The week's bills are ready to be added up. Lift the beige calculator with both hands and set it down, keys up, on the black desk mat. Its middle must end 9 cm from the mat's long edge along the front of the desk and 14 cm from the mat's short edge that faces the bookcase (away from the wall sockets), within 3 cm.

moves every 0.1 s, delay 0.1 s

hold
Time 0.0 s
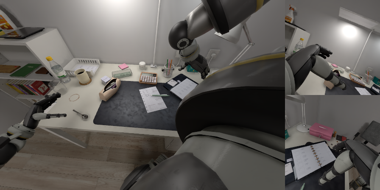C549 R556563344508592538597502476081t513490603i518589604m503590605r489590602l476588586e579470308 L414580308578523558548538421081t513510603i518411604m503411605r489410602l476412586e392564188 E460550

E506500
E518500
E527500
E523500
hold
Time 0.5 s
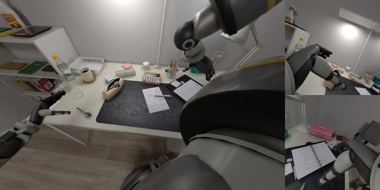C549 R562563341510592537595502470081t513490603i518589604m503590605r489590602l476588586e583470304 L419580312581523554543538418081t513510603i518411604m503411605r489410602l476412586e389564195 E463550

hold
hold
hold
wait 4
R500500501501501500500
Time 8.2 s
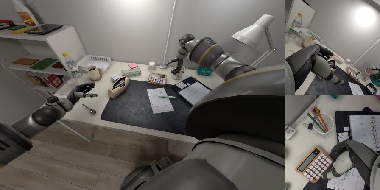C549 R549597401437574525575566492063t513503605i518578606m503579605r490579602l476580590e592555320 L440585336587523544546499411072t513503605i518418606m503417605r490417602l476417588e388559224 E466550

R499509506 L535510532485494492500
R499510506 L535511532485493492500
R499510506 L536512532486492492500e526504540
R499510505 L537514532486491492500e530507539
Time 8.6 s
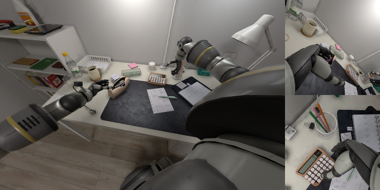C549 R549601404437574525575566492064t513501605i518578606m503578605r490579602l476579590e589558321 L454590350585522547552473419073t513504605i518418605m503418605r490417602l477417589e396560241 E466550

R500510505 L537514532486491492500e535509537
R499511504 L539515531487490492500e540511535
R499510504 L539515531488489492500e544510533
R499510504 L538517531488489492500e549511531
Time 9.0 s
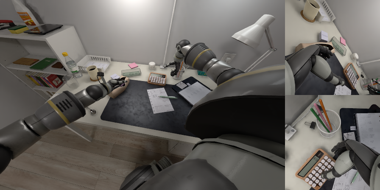C549 R549606406437574525575566492064t513501604i518578606m503578605r490579602l476579590e586560322 L471596364581522554557451434073t513504605i518418605m503418605r490417602l477418589e411563258 E466550

R499511504 L538518530488489493500e554511527
R499512503 L538519529488488493500e559508526
R500510503 L537519528489488493500e562501524
R500508502 L530516522491489494500e555496519
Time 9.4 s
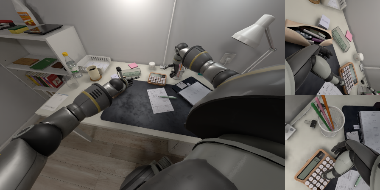C549 R548611408437574525575566492064t513501604i518578606m503578605r490579602l476579590e583562323 L487604378574523563559434454073t513504605i518418605m503418605r490417602l477418589e434567270 E466550

R500506501 L521512515494492496500
L510506508497496498500
R500501500
hold
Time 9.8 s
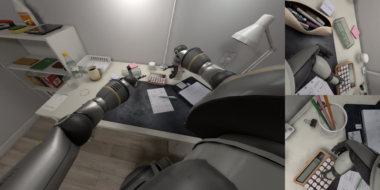C549 R548613408437574525575566492064t513501604i518578606m503578605r490579602l476579590e582563323 L496609386568524569559426468073t513504605i518418605m503418605r490417602l477418589e452566276 E466550

hold
hold
R500498501 L500499500e495502501
R500498501500500501500e505502502 L500498500e490507503
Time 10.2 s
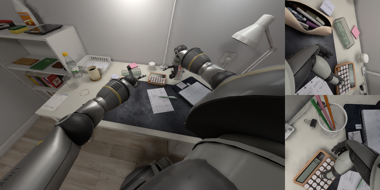C549 R548613408437574525575566492064t513501604i518578606m503578605r490579602l476579590e582562323 L496609386568524569559426468073t513504605i518418605m503418605r490417602l477418589e452565276 E466550

Re508504502 Le485512504
R499499500e509506503 L500498501e481516506
Re510507503 Le479519508
R500498500e511507504 Le478521510
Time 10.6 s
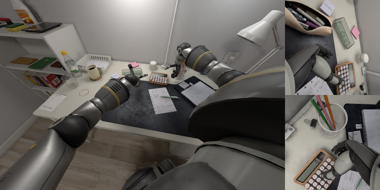C549 R551608404437573525574567492064t513501604i518578606m503578605r490579602l476579590e588559320 L499603381568525569559426468073t513504605i518418605m503418605r490417602l477418589e449565274 E466550

Re511506504 Le479522511
Re510505504 Le481522511
R500499500e509503504 L500499500e483522511
Re508501504 Le486520511
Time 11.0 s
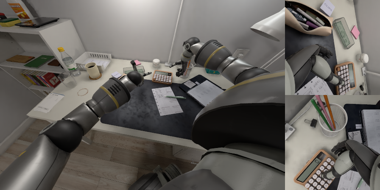C549 R557598397437573525574566492064t513501604i518578606m503578605r490579602l476579590e598552314 L505594374568525569559426468073t513504605i518418605m503418605r490417602l477418589e446565271 E466550

R500501500500500500500e507500503 L500501500e489518510
Re505499503 Le492514508
R500501500 L500501500e495510505
Le498506503
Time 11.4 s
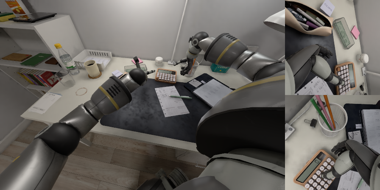C549 R561591391437574526574566492064t513501604i518578606m503578605r490579602l476579590e605545310 L509586368568525569559426468073t513504605i518418605m503418605r490417602l477418589e445565269 E466550

hold
hold
hold
hold
R499507502 L500501499
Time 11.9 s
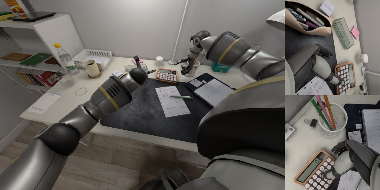C549 R561590391437573526574567492064t513501604i518578606m503578605r490579602l476579590e605544310 L509585368568524569559426468073t513504605i518418605m503418605r490417602l477418589e444566269 E466550

R499514503 Le496495502
R499520505
R498522508 L500502501e497493503
R498520507 L500503501e498495502
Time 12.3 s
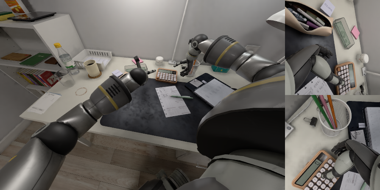C549 R561595392437573525574567492064t513501604i518578606m503578605r490579602l476579590e604548310 L509586367568524569559426468073t513504605i518418605m503418605r490417602l477418589e443565270 E466550

R497516505 L499502501
R494510503500498500500 L500502500
R490504504500494500500 L500503501
R486501507500490500500
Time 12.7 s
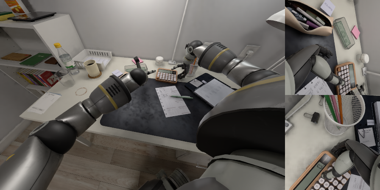C549 R559602394437573525574567493064t513501604i518578606m503578605r490579602l476579590e600553312 L509586368568524569559426468073t513504605i518418605m503418605r490417602l477418589e443563270 E466550

R484500510500487500500 L500502501
R483500511500485500500 L500503501
R481500510500484500500
R480500509500483500500i500499500 L500502500
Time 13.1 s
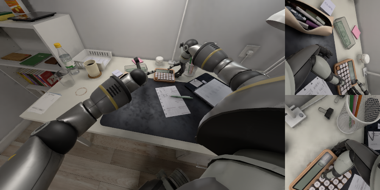C549 R552602397433573512574567507065t513501604i518578605m503578605r490579602l476579590e593557316 L509587368568524569559426468073t513504605i518418605m503418605r490417602l477418589e444564270 E466550

R479500508500483500500 L500502501
R479501507500483500500 L500503501
R479501507501484500500i500498500 L500503501
R478500505501484500500
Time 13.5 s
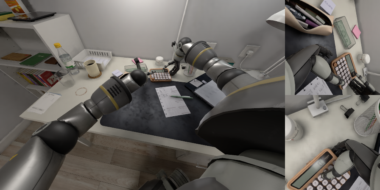C549 R543602400432573495570567526065t513501604i518579605m503578605r490579602l476579590e584558321 L509588368568524569559426468073t513504605i518418605m503418605r490417602l477418589e444564270 E466550

R478500503500484500500 L500502501
R478500502500485500500i500498500 L500503501
R479500501500486500500
R487500500500491500500 L500501500
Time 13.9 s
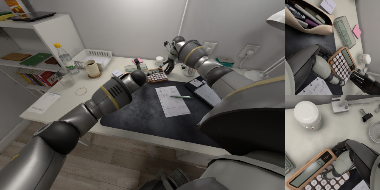C549 R533602401436573477561566543064t513501604i518578605m503578605r490579602l476579590e574559326 L509590369568524569559426468073t513504605i518418605m503418605r490417602l477418589e445565270 E466550

R496500500
R500500500
R500500500500500500500
R500501500500501500500 L498502501500501500500
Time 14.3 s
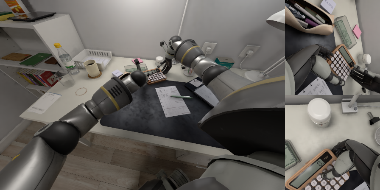C549 R531602401437573474559566547064t513501604i517577605m503578605r490579602l476579590e573559327 L509590369568524569559426468073t513504605i518418605m503418605r490417602l477418589e445565270 E466550

R500501500500504500500 L493509507500505500500
R501500500500508500500 L487515513500509500500
R501500500500510500500 L490517512500507500500
R501500500500510500500i500500501 L498515508e505499502
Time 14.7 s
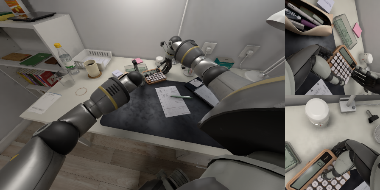C549 R531602401436574478561566543064t513501604i518577605m503578605r490579602l476579590e573559326 L506593372573524564557426464073t513504605i518418605m503418605r490417602l477418589e444564270 E466550

R498500498500506500500i500501500 L506510505e510498504
R495500497 L509503506500500500500
R493501495 L511502506l499498499
R492501495 L510501506l498498499
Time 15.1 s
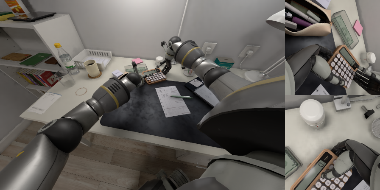C549 R530602401434574484565566537065t513501604i518578605m503578605r490579602l476579590e574560325 L507597375574525562556426462074t513504605i518418605m503417605r490417602l478419589e448563272 E466550

R492500496 L509499504
R493498496499500501500i499495501m499495501r500498500 L508497502m500504502l497497499
R493490494i499494501m499493501r500497500 L506488499m500506502
R492481492i499492502m499492501r500495500 L504478495l497496498
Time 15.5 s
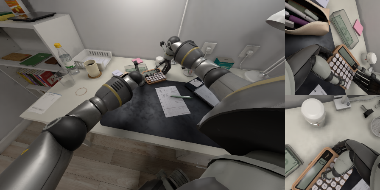C549 R529601400435575485566565537070t513501604i518583604m504583605r490581602l476579590e575560325 L508597376573527563558427464076t513504605i518418605m503413604r489417602l478419589e450562272 E466550

R488472486i499491502m499490501 L501469490m501510502l499499499e482492499
R487471482i499490501m499489500r500495501e509492499 L499467486m502511502l501500500
R489482486i499489501m499488500r500495501 L501478490m502513502r500503501
Ri499489501m499488500r500495501 L505490497m503514502
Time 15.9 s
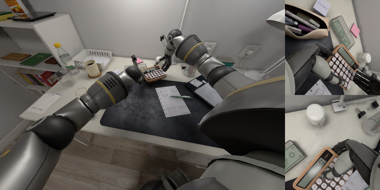C549 R527591396435575486566565537069t513501604i518582605m504582605r490580602l476579590e579558325 L506587371573527563558427464077t513504605i518418605m502411604r489416602l476418589e442560272 E466550

Ri499489501m499488500 Lm503516502
Rr500495500 Lm503516502
Ri499488501m499487500 Lm503517502r501503500
Lm502517501
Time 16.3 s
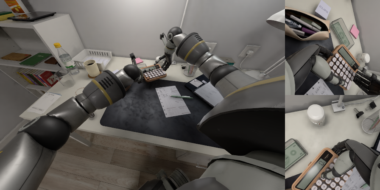C549 R527589395435575485567565537067t513501604i518580605m503581605r490579602l476579590e579557324 L505586370573527563558427465076t513504605i518418605m503413605r489417602l477417588e440559271 E466550

Rm499487500 Lm502518501
Ri500488501m500487500r500496501 Lm502518501
R489498489 L505494494
R483495479i499488500m499486499 L499491485m502517501r499499500
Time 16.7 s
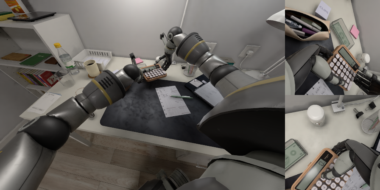C549 R527589395435575486567565537066t513501604i518579605m503580605r490578602l476579590e579557324 L505586370573528563558427465074t513504605i518418605m503416604r490419602l477417588e440559271 E466550

R477493468499500502500i499488500 L493489474502503497500r499498500
R473494459498501502500m499486499 L489490467502504497500e471516479
R471496454498502503500r500497500 L486492463503505497500m502514502r500499500e470519473
R470499452498503503500 L485494462503506497500m502512502e469515471
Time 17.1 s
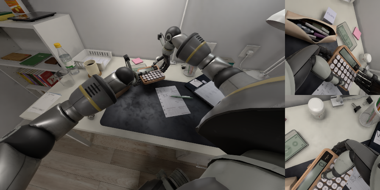C549 R520586382435575487568564536065t513501604i518578605m504579605r490578602l476579590e585559321 L497583357573528562558427464072t513504604i518418605m503421604r489418602l477417588e426564262 E466550

R471500451498503503500m499486500 L485495462502506497500e469509471
R472501451498503503500 L486497462502507496500m502511502e471511469
R472501451498503502500m499485500r499497500 L486497462502507496500m501511502e477517465
R472501451498503502500m499485499 L485497461503507497500m501510502
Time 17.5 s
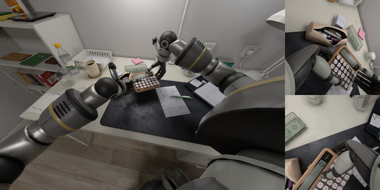C549 R511586363435575492570564532065t513501604i518578605m504579605r490578602l476579590e587561318 L487582339577528557555426461072t513504604i518418605m504420605r489418602l477417588e412569247 E466550

R472501451498504503500i498488501m499484499 L486497461503507497500
R473502451498504503500 L487499461502507497500
R474508453498502503500r500497500 L488505462502506497500e478501462
R474516454498502503500i499489501m499484499 L489512464502505496500e481502460
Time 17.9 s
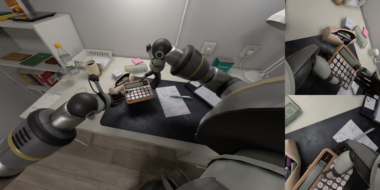C549 R504586346434575495572564528065t513501604i518577605m504579605r489578602l476579590e584565317 L479582324580528553553427458074t513504604i518418605m503417606r489418602l477417588e404570235 E466550

R477520460 L492517468502505496500
R480521467498501503500e490517493 L496518474
R484520474 L500517481
R486519479i499489500m499483498r500498500 L502515486m503514501
